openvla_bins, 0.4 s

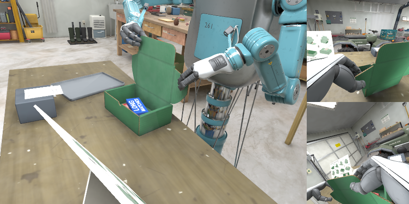R -42 -218 761, 59 62 -52, -76 22 -61, 17, tips 16 30 124, 21 61 125, 4 62 125. L 97 -59 650, -49 41 77, 75 -24 61, 16, tips 15 -30 124, 21 -60 126, 4 -62 125. Base. Camera 404, 6 -89 -46

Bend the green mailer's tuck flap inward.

128 128 128 128 128 128 9 128 132 128 128 123 128 128 123 128 128 128 128 128 128 128 7 128 124 128 128 133 128 128 133 128 128 128 128
